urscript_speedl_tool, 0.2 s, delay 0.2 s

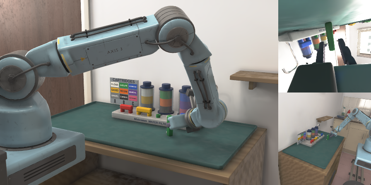R 139 386 1225, -44 42 79, -87 1 -49, 33. Base. Camera 445, 0 22 98, 100 0 0

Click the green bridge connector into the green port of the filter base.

speedl(in_tool([0.000, 0.000, 0.000, 0.00, 0.00, 0.00]), a=5)
rq_move(139)
set_base([0.000, 0.000, 0.00])
